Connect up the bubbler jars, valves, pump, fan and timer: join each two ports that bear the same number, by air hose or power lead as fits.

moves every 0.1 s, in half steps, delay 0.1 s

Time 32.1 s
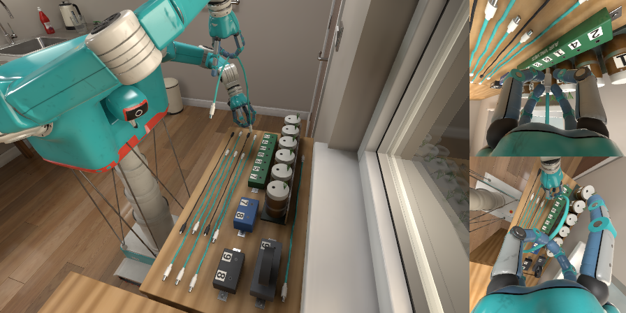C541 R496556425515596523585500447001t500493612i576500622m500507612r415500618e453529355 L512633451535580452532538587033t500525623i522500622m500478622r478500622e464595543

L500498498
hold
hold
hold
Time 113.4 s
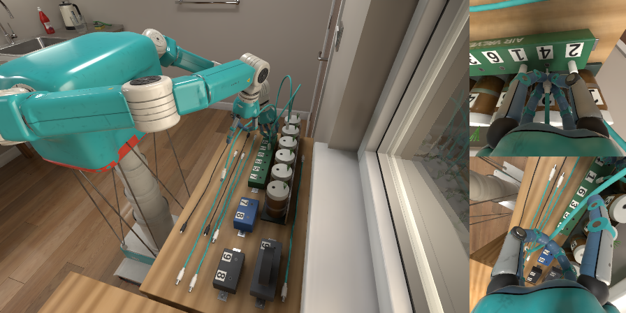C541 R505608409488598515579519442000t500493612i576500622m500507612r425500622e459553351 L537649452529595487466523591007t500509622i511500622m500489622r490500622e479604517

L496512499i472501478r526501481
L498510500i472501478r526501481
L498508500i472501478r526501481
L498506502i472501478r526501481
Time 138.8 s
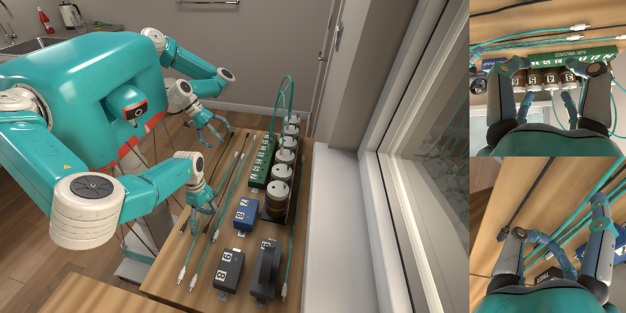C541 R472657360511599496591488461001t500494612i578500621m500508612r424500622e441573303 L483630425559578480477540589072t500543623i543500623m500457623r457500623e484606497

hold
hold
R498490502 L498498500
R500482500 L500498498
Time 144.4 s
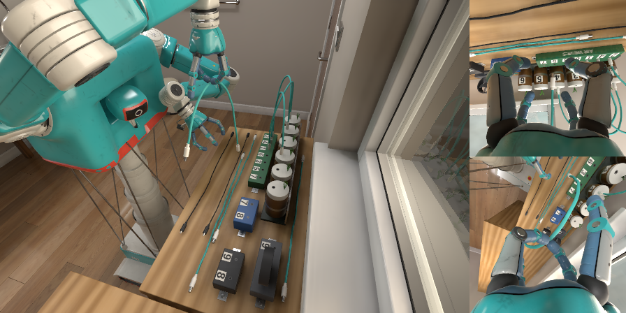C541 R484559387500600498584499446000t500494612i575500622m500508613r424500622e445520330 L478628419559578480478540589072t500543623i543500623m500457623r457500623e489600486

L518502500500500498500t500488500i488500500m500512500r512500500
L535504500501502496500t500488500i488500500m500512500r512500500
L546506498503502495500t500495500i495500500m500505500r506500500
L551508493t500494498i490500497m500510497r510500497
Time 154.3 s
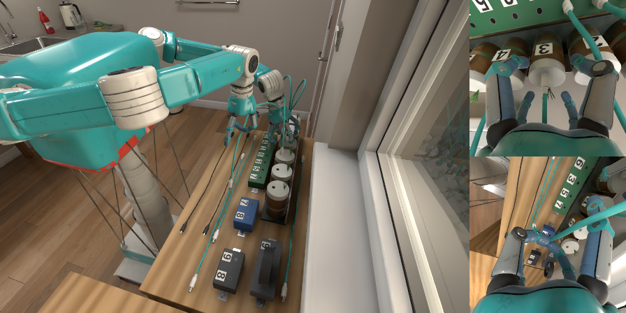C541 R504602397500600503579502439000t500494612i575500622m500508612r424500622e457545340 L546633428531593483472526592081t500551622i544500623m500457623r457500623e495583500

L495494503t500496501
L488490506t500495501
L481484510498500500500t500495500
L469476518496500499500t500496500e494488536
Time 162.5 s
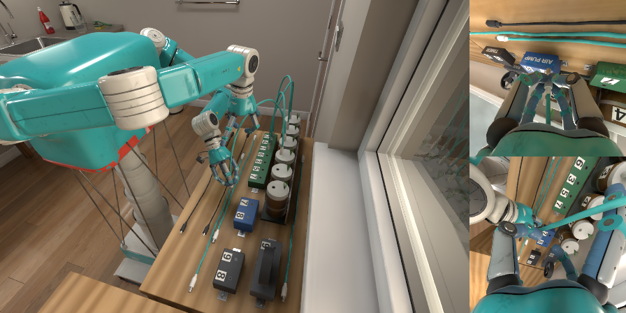C541 R504602397501600503580502439026t500480611i593500610m500519611r404500609e457545340 L493645382535576445479564574007t500510622i508500622m500489622r488500623e485607482

R498496500i502500499 L498496502502500500500i473500479m499527480r530500477
R497494497i502500499 L499496504m499527480
R494490490 L504494511502498500500m499527480
R492486482 L509492525506498499500m499527480
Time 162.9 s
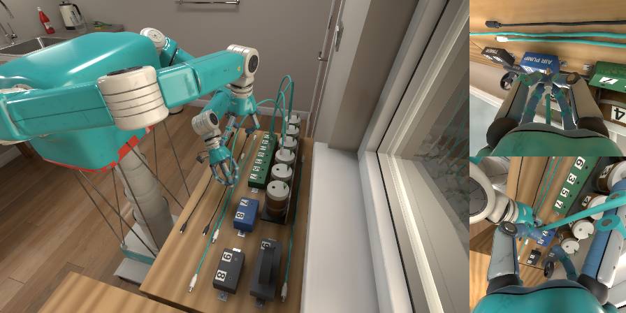C541 R504601396501600503580502440026t500481611i596500608m500520611r404500609e457544339 L494645383535576446479563575007t500510622i508500622m500489622r488500623e485606483

R485486468498498498500 L517488543512498501500m498527480
R475492455497494495500 L524484559516496504500m498527480
R468502442495490493500e480486436 L529482572518494504500m498527480
R460514432494484490500e472484426 L532480583522494503500m498527480
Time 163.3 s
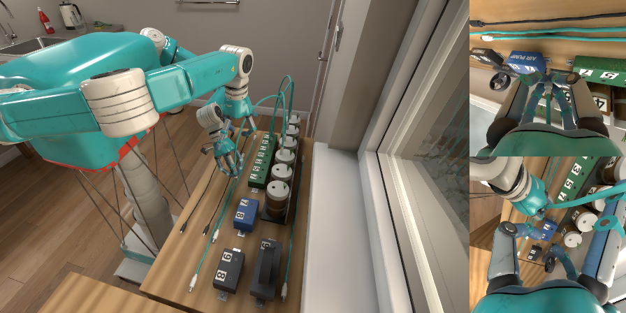C541 R499600386504600502582498443026t500481611i596500609m500520611r404500609e454542329 L499643395535582456476554580007t500510622i508500622m500489622r488500623e488601490

R453526428492482490500e468494423 L537478590524494503500m498527480
R449538427492480488500e464504422 L539478593523494505500m498527480
R449544427490478488500 L542480585523494505500m498527480
R448544429490478488500 L545486572521494505500m498527480
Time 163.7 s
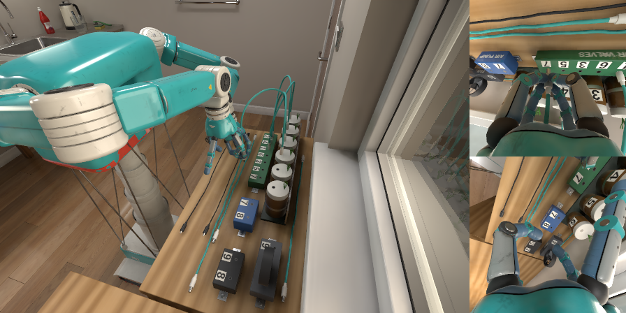C541 R489608371513599497589487456026t500481611i596500609m500520611r404500609e446541312 L507639415534590472470539587007t500510622i508500622m500489622r488500623e491592501

R453542436492480490500 L550496552518494504500m498527480
R459534446494484490500 L556506533514496501500m498527480
R470526458495488493500 L557516513510498500500m498527480
R479516473497492495500 L552524497506498501500m498527480
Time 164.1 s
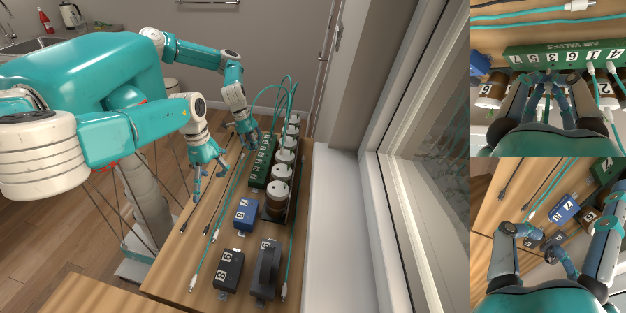C541 R481616359520598494593479468026t500481611i596500609m500520611r404500609e438544301 L519640423534593483467529590007t500510622i508500622m500489622r488500623e492588503

R487508485497496497500 L541528489t499481487m498527480
L529526488t499481487m498527480
R498498500 L516520493t499481487m498527480
L507514497t499481487m498527480
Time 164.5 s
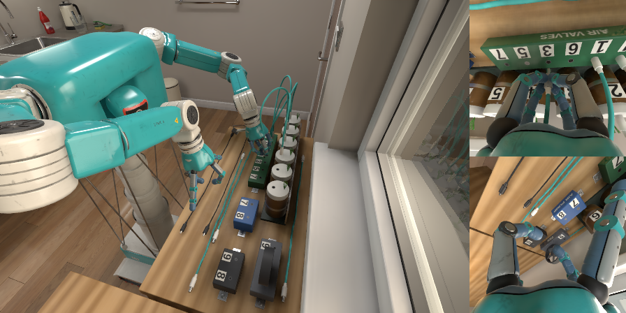C541 R479618357522597493593477470026t500481611i596500609m500520611r404500609e437544299 L526646421533593484466527590007t500510622i508500622m500489622r488500623e492590499

L502506498t499481487m498527480
Lt499481487m498527480
Lt499481487m498527480
Lt499481487m497527480
Lt499481487m497527480
L498500500t499481487m497527480
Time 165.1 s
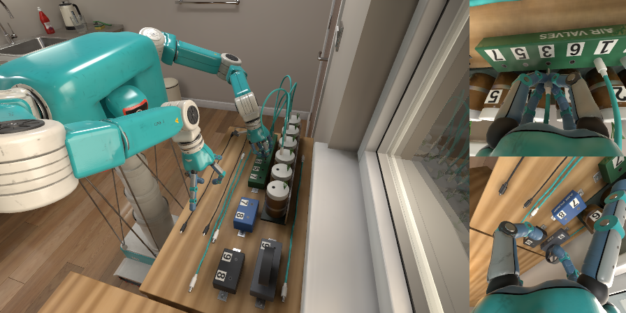C541 R479618357521597493593477470026t500481611i596500609m500520611r404500609e437544299 L527647420533593484467527590007t500510622i508500622m500489622r488500623e492591498

L498504500t499481486m497527480
L498508500t499481487m497527481
L498512500t499481487m497527480
L496514499t499482487m497527480
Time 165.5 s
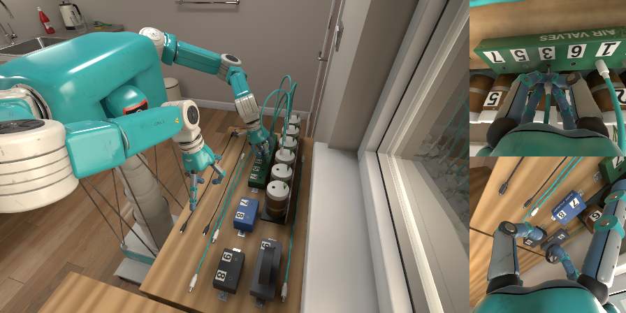C541 R479618357522597493593477470026t500481611i596500609m500520611r404500609e437544299 L527650420533593484467528590007t500510622i508500622m500489622r488500623e492592498

L498512502t499481487m497527480
L498510502t499481487m497527480
L498508502t499481487m497527481
Lt499481487m497527480
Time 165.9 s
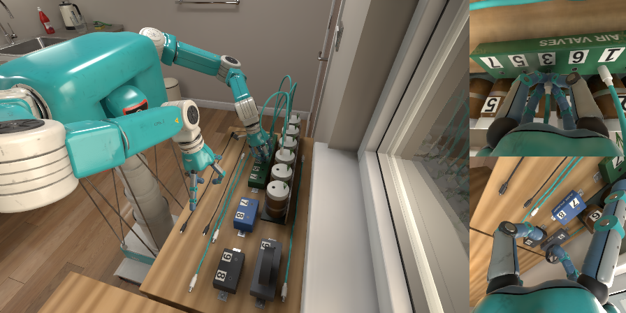C541 R479618357522597493593477470026t500481611i596500609m500520611r404500609e437544299 L527652420533593484467528590007t500510622i508500622m500489622r488500622e491593498

L498504500t499481487m497527480
Lt499481486m497527480
Lt499481486m497527480
Lt499482487m497527481
L498506500t499482487m497527480
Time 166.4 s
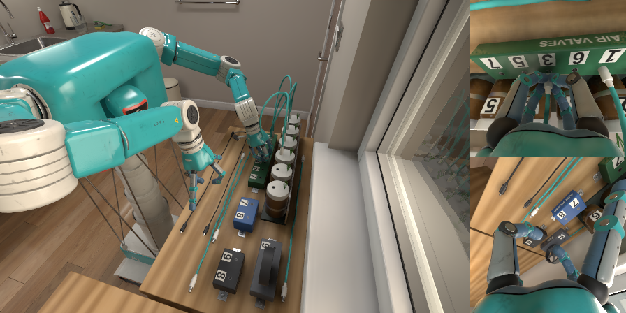C541 R479618357522597493593477470026t500481611i596500609m500520611r404500609e437544299 L527652420534593484467528590007t500510622i508500622m500489622r488500622e491594498

L498512500t499482487m497527480
L498520502t499482487m497527480
L498526502t499482488m497527481e499504496
L498532502t499482488i474500480m497527481e497508495
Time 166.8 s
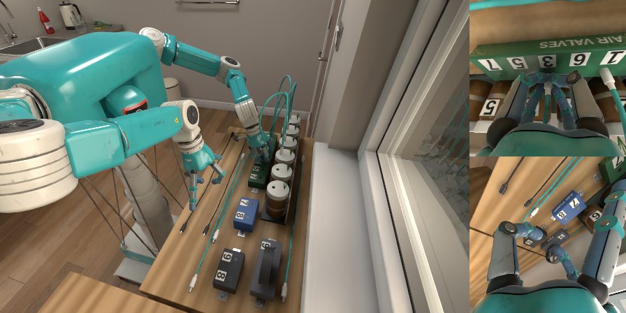C541 R479618357522597493593477470026t500481611i596500609m500520611r404500609e437544299 L527654420534593484467528590007t500510621i508500622m500489622r488500622e491594498

L498536502i473500478m500528479r529500478
L500524500
L500514500
L500504500
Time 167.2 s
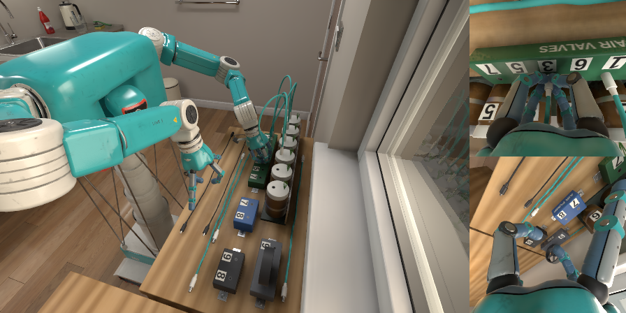C541 R479618357522597493593477470026t500481611i596500609m500520611r404500609e437544299 L527655420534592484467528590006t500509621i507500621m500490622r487500622e491594497

L500496500
L500492500
hold
Lt500487493i480500487m500520487r523500486
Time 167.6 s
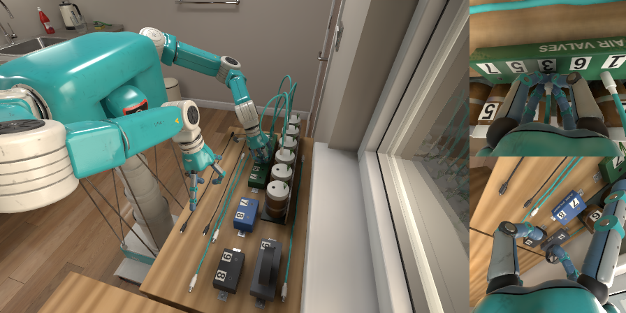C541 R479618357521597493593478470026t500481611i596500609m500520611r404500609e437544299 L527655420533593484466527590006t500509621i507500621m500490622r487500622e491594497

Lt500486491i478500485m500522485r525500484
Lt500483489i476500482m500525482r528500481
R496504499t500505500m500495500 Lt500491495i486500492m500514492r515500492
R494516501 Lt500499500i499500500m500501500r501500500
R489536502500498500500t500504500m500495500 Lt500501500i501500500m500499500r499500500
R485558503t500504500m500495500 Lt500502499i502500499m500498499r498500499
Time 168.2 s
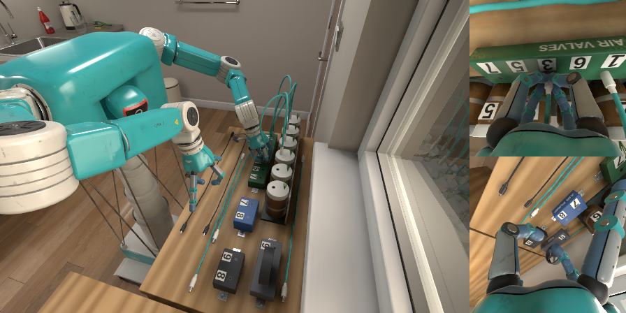C541 R479620357522597493593477471018t500485611i596500609m500516611r404500609e437547299 L527654420533593484466527590009t500511622i509500623m500488623r486500624e491594497

R485574503500498500500t500500499m500498499e513542507 Lt500503499i503500499m500497499r497500499
R487582503t500503498i499500501m500494496r501500501 L498496502t500508500i510500500m500491500r492500500
R491582502t500501500i500500499m500498499r500500499 L493492505t500519501i520500501m500483501r484500501
R498576500t500503499i499500501m500495498r501500501 L488488508t500524501i526500501m500476501r478500500
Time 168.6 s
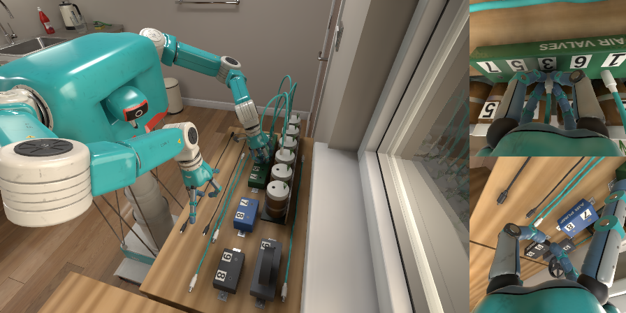C541 R476637357521598494593478472010t500487610i596500609m500511609r404500609e440557300 L527654420533593484467528590022t500518622i515500622m500483622r481500623e491594498

R502564498t500504497i497500503m500493496r503500503 L479482510500500498500t500521501i524500501m500477501r479500500
R505552497t500500501i502500498m500500501r498500498 L472476514499500494500
R504538499t500502500i501500499m500498499r499500499 L462470516500500492500
R504524499t500499503i503500497m500504504r497500497 L451466518498500489500
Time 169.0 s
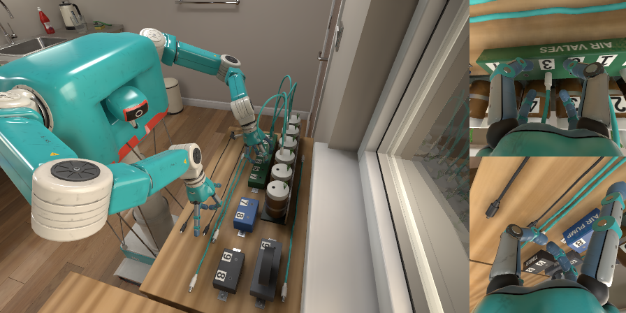C541 R477651356521598494593478472004t500490609i594500610m500507608r406500611e441566302 L522650423536592484467529590069t500542623i541500623m500459624r459500623e491593502

R502512500 L440464513499498487500
Ri501500499 L429464506499498485500
R498498500t500499500 L418464498498500483500
Rm500501500 L410466490498500483500
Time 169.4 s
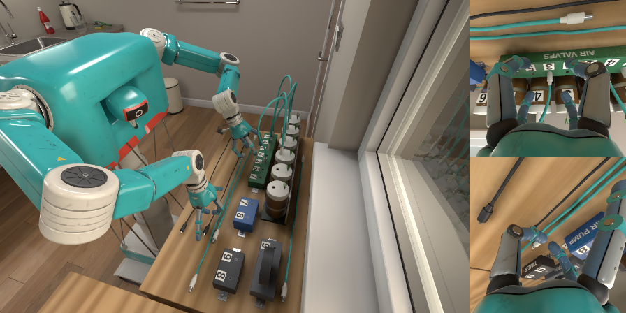C541 R478653356521597494593478472007t500489611i596500608m500510611r404500609e441568302 L509643424545588483470533590072t500542623i542500623m500457623r457500623e490594505

L405468485499498485500
L405468483499498485500e500520445
L414470483499500485500
L425472485499500487500
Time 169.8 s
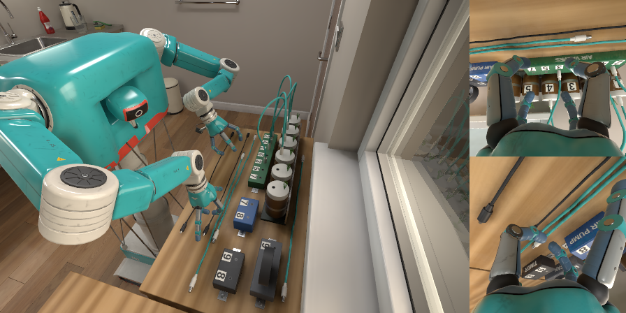C541 R478653356521597494593478472009t500489611i596500608m500511611r404500608e441567302 L489636421555582482473538589072t500542623i542500623m500457623r457500623e489598494

L441480489498500491500
L461486493499500494500
L478490497
L490494500
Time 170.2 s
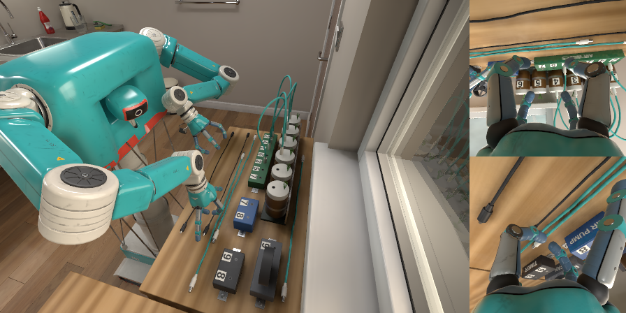C541 R478653356521597494593478472009t500489611i596500608m500511611r404500608e441567302 L478632419560578481476540588072t500542623i542500623m500457623r457500623e488601486

L496498499
hold
hold
hold
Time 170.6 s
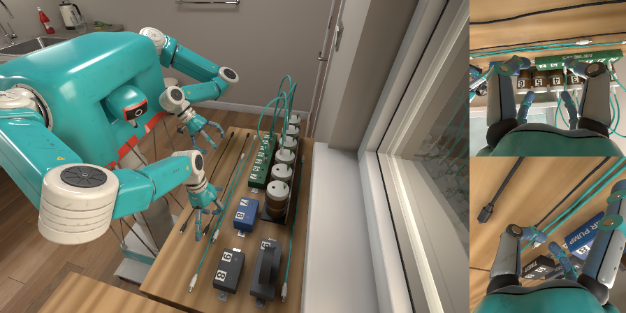C541 R478653356521597494593478472009t500489611i596500608m500511611r404500608e441567302 L478632419560578481476540589072t500542623i542500623m500457623r457500623e488601486

R502506500
R502514500500502500500
R504526499500506500500
R507532497498508500500
R506534499498508500500e507522514
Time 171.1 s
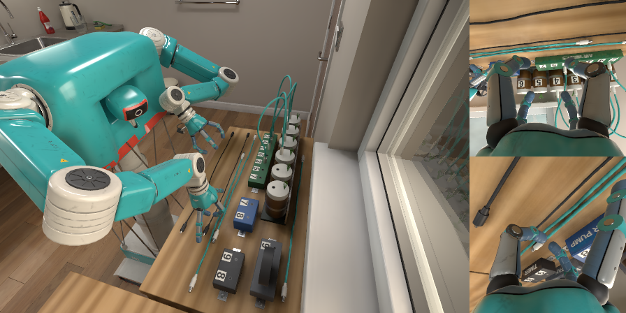C541 R479658356521597493592478469009t500489611i596500608m500511611r404500608e442572304 L478632419560578481476540589072t500542623i542500623m500457623r457500623e488602486

R506530499500508500500e506520512
R504524499e502520509
R502518500e499516504
R502512500e501508504
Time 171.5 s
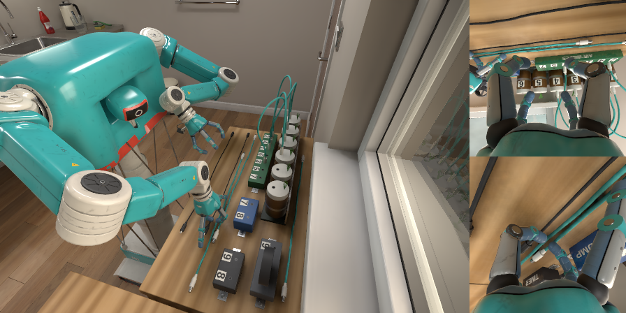C541 R481664356521597492591478465009t500489611i596500608m500511611r404500608e442575306 L478632419560578481476540589072t500542623i542500623m500457623r457500623e488601486

R500508500
hold
Rt500499502
hold
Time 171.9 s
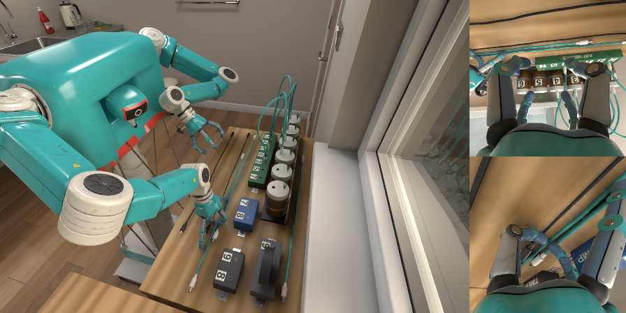C541 R481665356521598492591478465008t500490609i596500608m500511611r404500608e442576306 L478632419560578481476540589072t500542623i542500623m500457623r457500623e488601486

Rt500498503
hold
Rt500498504
Rt500497504
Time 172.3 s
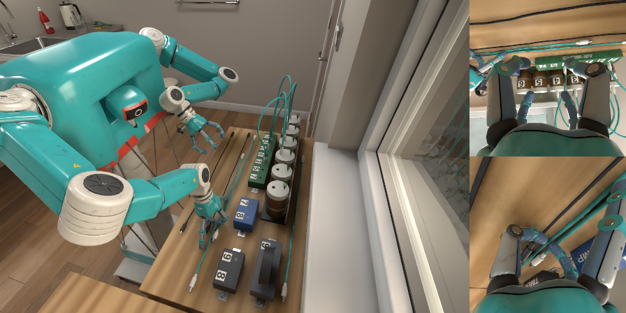C541 R481665356521598492591478465007t500490610i596500608m500511611r404500608e442576306 L478632419560578481476540589072t500542623i542500623m500457623r457500623e488601486

hold
hold
hold
R504504499t500503502m500495500
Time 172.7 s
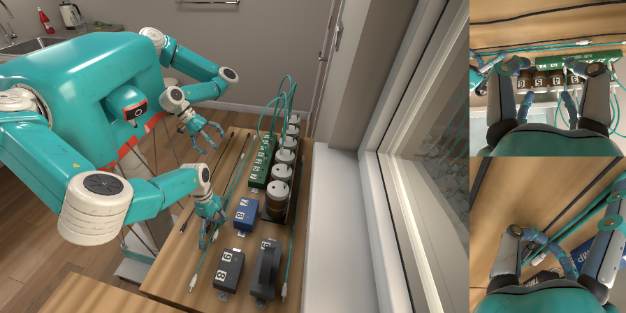C541 R481665356521598492591478465007t500490610i596500608m500511611r404500608e442576306 L478632419560578481476540589072t500542623i542500623m500457623r457500623e488601486

R507504497t500504501
R507504495t500504501m500495500
Rt500504501m500495500
R503502497t500499501m500494501
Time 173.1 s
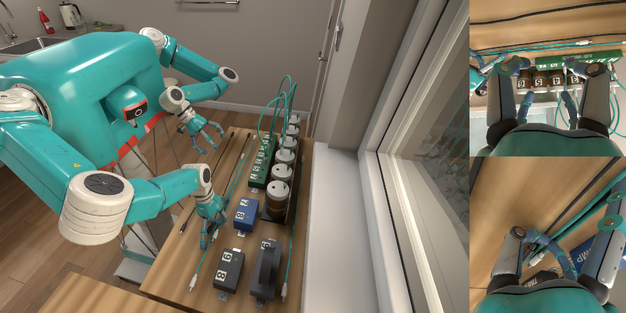C541 R481665356521598492591478465000t500494611i596500608m500507612r404500608e442576306 L478632419560578481476540589072t500542623i542500623m500457623r457500623e488601486

R503502497t500501499m500496498
R503498497t500505497i497500503m500492494r503500503
R500488498t500509495i495500504m500489491r505500504
R500474498t500509494i495500504m500488490r505500504
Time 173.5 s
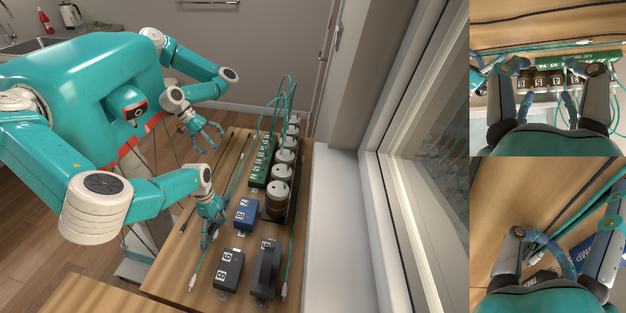C541 R482665355521598492591478465000t500493612i595500610m500506612r405500609e442575306 L478632419560578481476540589072t500542623i542500623m500457623r457500623e488602486

R500464500i495500504r505500504
R500464500i495500504r505500504
R500470502i495500504r505500504
Ri494500504r506500504
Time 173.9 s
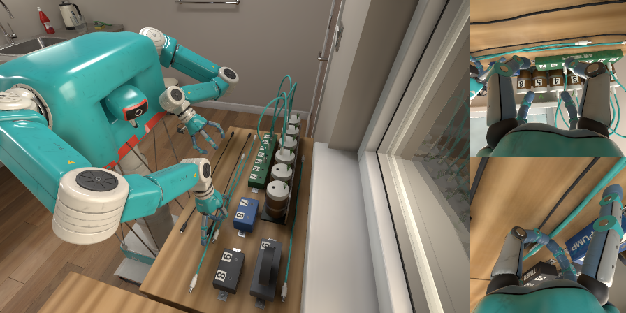C541 R482658355521597492591478465000t500494612i589500615m500506613r411500614e442571304 L478632419560578481476540589072t500542623i542500623m500457623r457500623e488601486

R498492500i494500504r506500504
R498496500r506500503
Ri496500502r505500503
Ri498500501r504500502
